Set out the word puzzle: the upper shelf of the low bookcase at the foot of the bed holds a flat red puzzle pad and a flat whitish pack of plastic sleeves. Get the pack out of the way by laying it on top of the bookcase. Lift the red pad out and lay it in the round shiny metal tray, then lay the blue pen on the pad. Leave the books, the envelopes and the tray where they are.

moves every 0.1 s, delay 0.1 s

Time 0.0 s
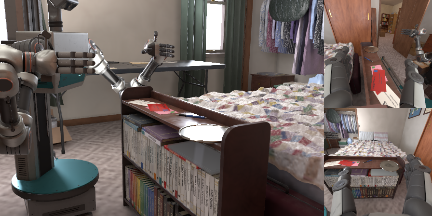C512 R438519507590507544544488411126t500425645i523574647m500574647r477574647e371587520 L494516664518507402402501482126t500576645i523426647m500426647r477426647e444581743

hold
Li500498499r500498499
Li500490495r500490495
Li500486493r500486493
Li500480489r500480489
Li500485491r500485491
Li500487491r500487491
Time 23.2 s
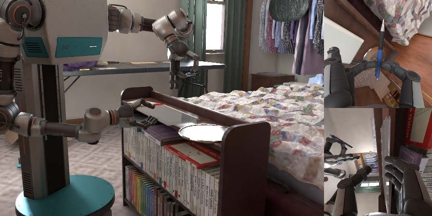C512 R490572566588500547500600500032t500474645i523524647m500524647r477524647e355567533 L529534571549579464573440467004t500514629i523409638m500492631r477410639e523489672

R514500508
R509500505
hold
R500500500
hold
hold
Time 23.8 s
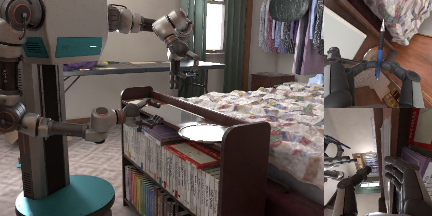C512 R494572569588500547500600500032t500474645i523524647m500524647r477524647e360568534 L529534571549579464573440467004t500514629i523409638m500492631r477410639e523489672

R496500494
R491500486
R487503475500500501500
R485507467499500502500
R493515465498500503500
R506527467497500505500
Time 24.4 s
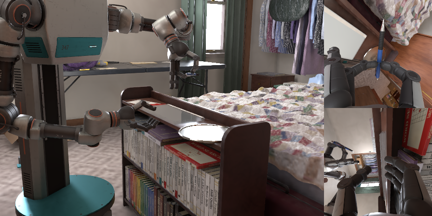C512 R489575557588502547498600499032t500474645i523524647m500524647r477524647e355568524 L529534571549579464573440467004t500514629i523409638m500492631r477410639e523489672

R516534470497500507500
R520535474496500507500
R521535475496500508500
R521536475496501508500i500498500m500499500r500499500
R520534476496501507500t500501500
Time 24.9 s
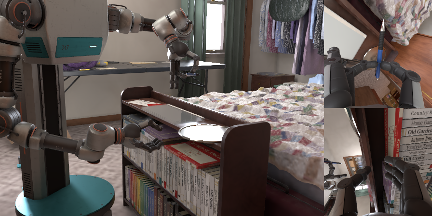C512 R498593541587516547486599492032t500474645i523524647m500524647r477524647e367569514 L529534571549579464573440467004t500514629i523409638m500492631r477410639e523489672

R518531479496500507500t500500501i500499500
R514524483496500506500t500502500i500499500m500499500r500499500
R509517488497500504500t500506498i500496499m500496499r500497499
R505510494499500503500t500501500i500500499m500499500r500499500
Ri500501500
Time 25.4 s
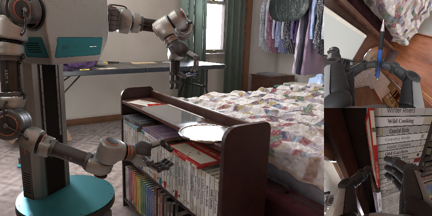C512 R506607532585527546477596487027t500477644i523521646m500522646r477522646e377569509 L529534571549579464573440467004t500514629i523409638m500492631r477410639e523489672

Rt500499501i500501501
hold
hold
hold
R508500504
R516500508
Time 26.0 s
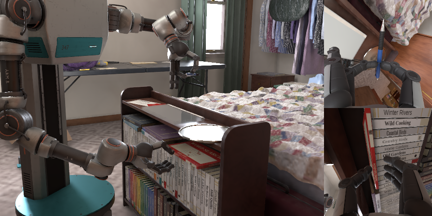C512 R506608532585528546476596487028t500477645i523522647m500522647r477522646e377569508 L529534571549579464573440467004t500514629i523409638m500492631r477410639e523489672

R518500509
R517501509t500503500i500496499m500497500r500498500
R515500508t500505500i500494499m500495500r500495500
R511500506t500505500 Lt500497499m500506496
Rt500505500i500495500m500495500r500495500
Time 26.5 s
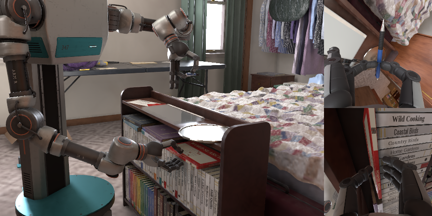C512 R515608537585527546476596487022t500479645i523518646m500519647r477519647e385569511 L529534571549579464573440467004t500514629i523409638m500492631r477410639e523489672

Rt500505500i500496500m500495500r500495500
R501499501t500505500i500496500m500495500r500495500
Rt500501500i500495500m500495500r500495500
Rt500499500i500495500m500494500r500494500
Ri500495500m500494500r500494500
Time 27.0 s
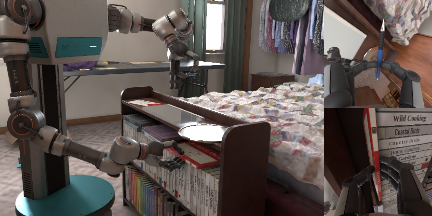C512 R516608537585528545475596487013t500483645i523513647m500514647r477514647e386569511 L529534571549579464573440467004t500514629i523409638m500492630r477410639e523489672

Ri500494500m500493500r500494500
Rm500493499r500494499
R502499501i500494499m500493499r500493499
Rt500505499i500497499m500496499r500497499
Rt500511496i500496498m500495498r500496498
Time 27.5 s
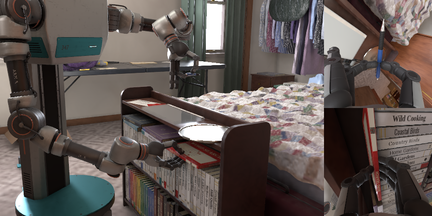C512 R516608537585528545475596487010t500481646i523509647m500509648r477509647e387569511 L529534571549579464573440467004t500514629i523409638m500492630r477410639e523489672

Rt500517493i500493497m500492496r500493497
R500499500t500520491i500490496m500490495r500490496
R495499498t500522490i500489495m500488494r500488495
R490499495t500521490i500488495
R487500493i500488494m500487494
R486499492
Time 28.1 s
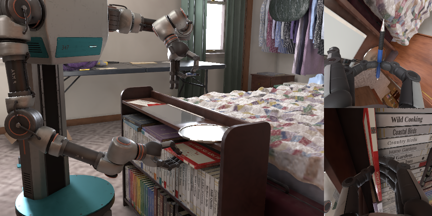C512 R513608536585528546475596487007t500484645i523509647m500509647r477509647e385569511 L529534571549579464573440467004t500514629i523409638m500492630r477410639e523489672

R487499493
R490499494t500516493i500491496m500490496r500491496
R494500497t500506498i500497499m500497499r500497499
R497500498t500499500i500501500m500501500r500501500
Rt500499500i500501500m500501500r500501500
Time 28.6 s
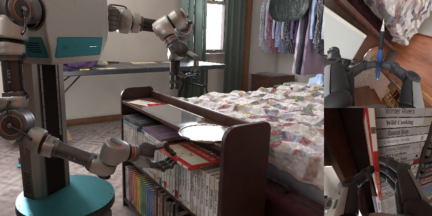C512 R508607533585528546476596487008t500484645i523509647m500509648r477509647e379569509 L529534571549579464573440467004t500514629i523409638m500492630r477410639e523489672

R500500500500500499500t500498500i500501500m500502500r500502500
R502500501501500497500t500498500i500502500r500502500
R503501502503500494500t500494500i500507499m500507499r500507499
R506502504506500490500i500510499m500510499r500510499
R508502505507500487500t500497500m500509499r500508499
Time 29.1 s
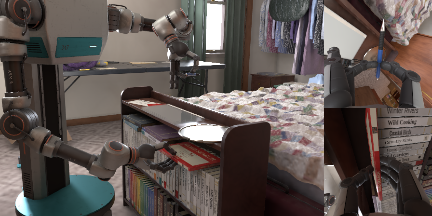C512 R509607533586520547482598490017t500480645i523515647m500514647r477515647e380570513 L529534571549579464573440467004t500514629i523409638m500492630r477410639e523489672

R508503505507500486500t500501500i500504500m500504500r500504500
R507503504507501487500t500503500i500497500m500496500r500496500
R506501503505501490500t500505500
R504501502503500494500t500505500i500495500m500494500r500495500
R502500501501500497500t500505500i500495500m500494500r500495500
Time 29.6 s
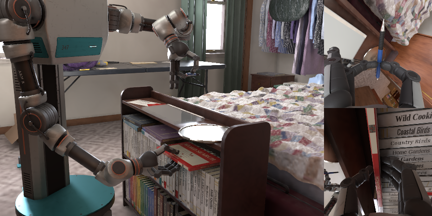C512 R513608536588494547505600503017t500481645i523517646m500516647r477516647e393569527 L529534571549579464573440467004t500514629i523409638m500492630r477410639e523489672

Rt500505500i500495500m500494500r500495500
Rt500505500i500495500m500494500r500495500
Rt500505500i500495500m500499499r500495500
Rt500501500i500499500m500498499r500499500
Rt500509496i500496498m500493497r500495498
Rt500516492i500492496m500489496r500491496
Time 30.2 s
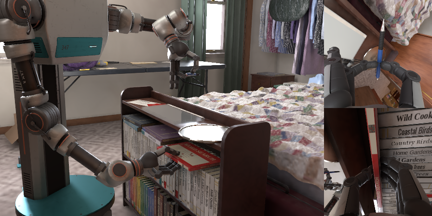C512 R513608536588493547506600503007t500487645i523512646m500511647r477511647e393569527 L529534571549579464573440467004t500514629i523409638m500492630r477410639e523489672

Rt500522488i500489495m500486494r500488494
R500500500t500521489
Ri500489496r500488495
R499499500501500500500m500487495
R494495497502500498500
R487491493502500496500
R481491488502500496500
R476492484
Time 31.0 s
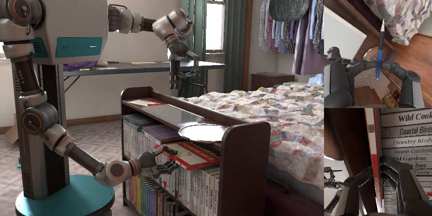C512 R510606534588491547508600504007t500487645i523511646m500511647r477511646e390569527 L529534571549579464573440467004t500514629i523409638m500492630r477410639e523489672

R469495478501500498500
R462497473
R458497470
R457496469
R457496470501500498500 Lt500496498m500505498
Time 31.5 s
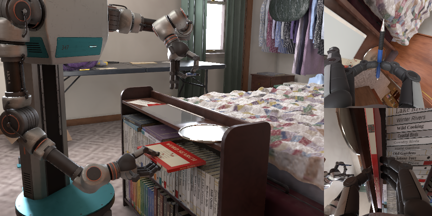C512 R492604521588488547510599505007t500487645i523511646m500511647r477511646e373570521 L529534571549579464573440467004t500514629i523409638m500492630r477410639e523489672

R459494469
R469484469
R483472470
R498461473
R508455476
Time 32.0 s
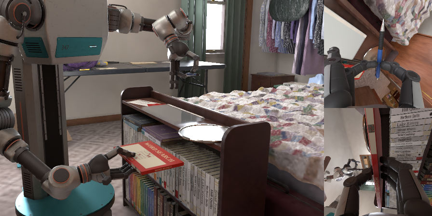C512 R474596504588487547511599506007t500487645i523511646m500511647r477511646e357568513 L529534571549579464573440467004t500514629i523409638m500492631r477410639e523489672

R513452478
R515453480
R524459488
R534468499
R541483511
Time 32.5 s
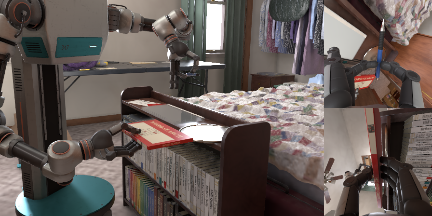C512 R482572494587487547511599506007t500487645i523511646m500511647r477511646e357565501 L529534571549579464573440467004t500514629i523409638m500492631r477410639e523489672

R545496520
R544502523
R540503522
R530505517500500501500
R520508511499500502500
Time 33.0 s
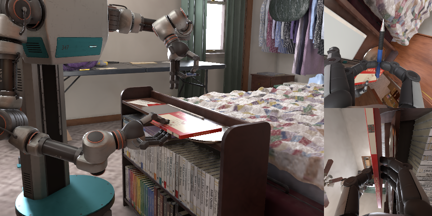C512 R507569504587487547512599506007t500487645i523511646m500511647r477511646e378568503 L529534571549580464573440467004t500513629i523409638m500492631r477410639e523489672

R511511507498500503500
R506513503497500504500
R503514502497500505500
R502512501498500504500
R501507500499500502500
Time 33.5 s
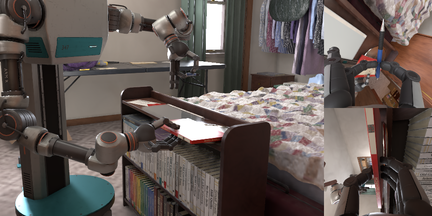C512 R511575507588494547505600502007t500487645i523511646m500511647r477511646e381568502 L529534571549579464573440467004t500513629i523409638m500492631r477410639e523489672

hold
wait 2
R500501500t500511496i500494498m500493498r500494498
Rt500499500i500499500m500499500r500499500
Ri500501500m500501500r500501500
Rt500499500i500502500m500502500r500502500
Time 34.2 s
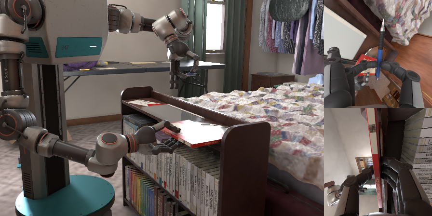C512 R512577507588496547504600501010t500485645i523512647m500512647r477512647e381568502 L529534571549579464573440467004t500513629i523409638m500492631r477410639e523489672

Rt500499500i500503500m500503500r500503500
R498500500t500498500i500503500m500503500r500503500
R491500496500500501500t500491500i500508500m500509500r500508500
R483501491499500502500t500490500i500508500m500509500r500508500
R476502487499500502500t500493500i500507500r500507500
R474504486499500502500 L500500498
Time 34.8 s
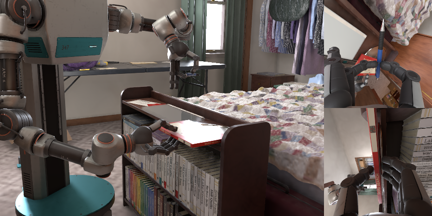C512 R508577505588498547502600501023t500479645i523519647m500520647r477519647e377567500 L529534571549579464573440467004t500513629i523409638m500492631r477410639e523489672

R485510492 L502502490501500502500
R499514500 L504505480502500504500m500506496
R510510505 L507509468502501506500
R515503507 L508512459502501508500e509505459
R516500508 L509513454503501509500e508505453
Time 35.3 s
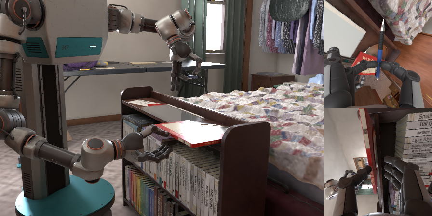C512 R504582503588500547500600500030t500475645i523523647m500523647r477523647e375567500 L531537560542584465577447465004t500514629i523409638m500492631r477410639e526491659

R516500509 L509513453503502509500e505507452
R516500509 L509513452503502509500e503506453
R517499508 L509513453503501509500e500507452
R516500509 L509512456503501508500
R516500509 L508511460502501507500
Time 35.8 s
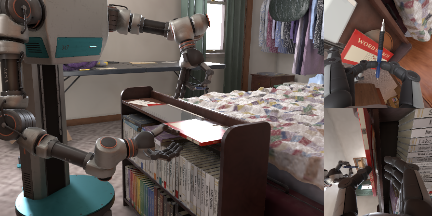C512 R512582507588500547500600500030t500475645i523523647m500523647r477523647e382568502 L535544537528591470584462461004t500514629i523409638m500492631r477410639e528494637

R515500508 L506508470501501505500
R513499507 L504505480500501503500
R507499504 L502502490500500501500
hold
hold
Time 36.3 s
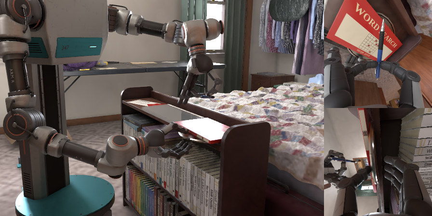C512 R519582511588500547500600500030t500475645i523523647m500523647r477523647e388568504 L538548522519594473586471459004t500514629i523409638m500492631r477410639e526496621

hold
hold
R492500495 L501506499502500502500
R482500490 L502512498505500505500
R473501486 L502517497509500508500
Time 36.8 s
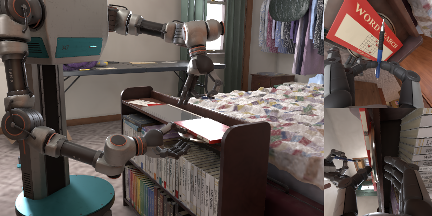C512 R515582509588500547500600500030t500475645i523523647m500523647r477523647e384568502 L538551522516596476587475458004t500514629i523409638m500492631r477410639e525497619

R470499484t500498500i500502500m500502500r500502500 L502521497511500509500
R471499484 L502524496512500510500
R474498486 L503526496512500510500
R475498487t500496500i500504500m500504500r500504500 L503526496512500510500
R476497488t500498500i500502500m500502500r500502500 L502525497510500508500
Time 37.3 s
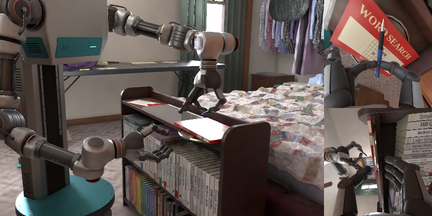C512 R500581500588500547500600500035t500473645i523525647m500526647r477525647e370567498 L539564521496600498589502455004t500514629i523409638m500492631r477410639e519500602

R476497487t500494500i500506500m500506500r500506500 L501524498507500505500
R477497488t500498500i500501500m500501500r500502500 L500522500503500502500
R481497490t500494500i500506500m500505500r500506500 L500517500501500500500
R485497492i500504500 L501512500
R491499496
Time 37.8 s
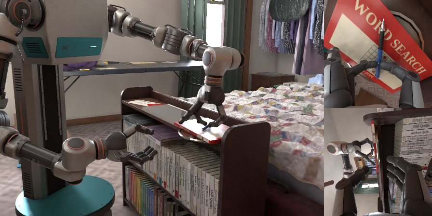C512 R489579495588500547500600500044t500468645i523530647m500530647r477531647e362565496 L539574521491599504589510455004t500514629i523409638m500492631r477410639e514503594

L500503500
R501500500
hold
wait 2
L500501500t500498499m500504498
Lt500499500m500501500
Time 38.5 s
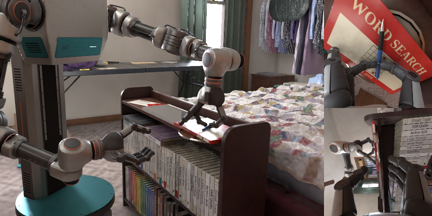C512 R488579494588500547500600500049t500466645i523533647m500532647r477533647e360565496 L539574521491600504589510455004t500513629i523409638m500492630r477410639e514503594

Lt500501500m500499500
Lt500502500m500498500
Lt500503500m500497500
L500499500t500504500m500497500
L500491500t500507500i500497498m500491500r500497497
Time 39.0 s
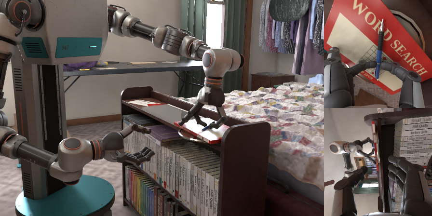C512 R488579494588500547500600500049t500466645i523533647m500532647r477533647e360565496 L539574521491600504589510455009t500516629i523409638m500489630r477410639e514503594

L499482500t500508500i500493494m500490500r500494496
L499478501499500499500t500506500i500494495r500492493
L499477503497500498500t500500501m500499500r500492494
L497476507494500495500t500503500i500495496m500496500
L496475510490500492500t500501500m500498500
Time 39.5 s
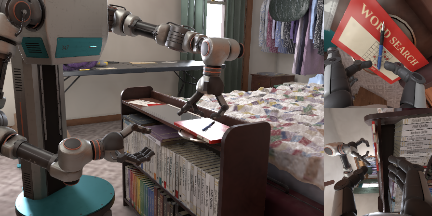C512 R488579494588500547500600500049t500466645i523533647m500532647r477533647e360565496 L539564521494600501589506455023t500522629i523406637m500481630r477405636e517500598

R500500500 L494472512488500490500t500506500i500496497m500494500r500496496
L493470513487500489500t500502500i500496497m500498500r500496496
L492470513487500489500t500506500i500496497m500495500
L492470513487500489500t500502500i500496496m500498500r500493494
L492472512487500489500t500507500i500496496m500494500
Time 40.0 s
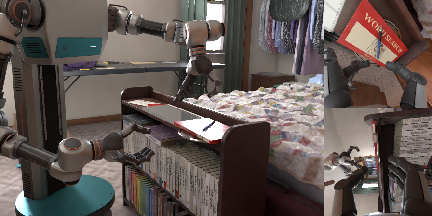C512 R488579494588500548500600500049t500466645i523533647m500532647r477533647e360565496 L536548527516596478587476457034t500526629i523401632m500475630r477403634e526495621

L493475511488500490500t500506501r500496496
L495481509491500493500r500498498
L497487506494501495500t500502500m500498500
L498494503
hold
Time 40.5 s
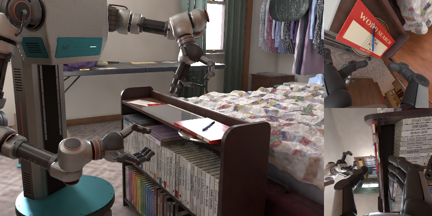C512 R488579494588500547500600500049t500466645i523533647m500532647r477533647e360565496 L533537532530587461582456463044t500532629i523397629m500470630r477397629e528492636

hold
hold
hold
hold
hold
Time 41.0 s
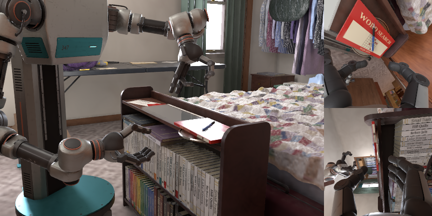C512 R488579494588500547500600500049t500466645i523533647m500532647r477533647e360565496 L533537532529588462582456463045t500532629i523397629m500470630r477397629e528492636

hold
hold
hold
hold
hold
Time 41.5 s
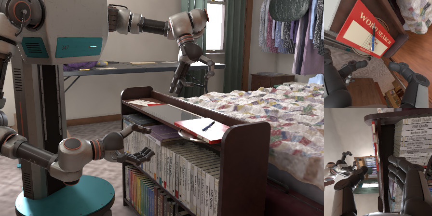C512 R488579494588500547500600500049t500466645i523533647m500532647r477533647e360565496 L533537532529588462582456463045t500532629i523397629m500470630r477397629e528492636

done
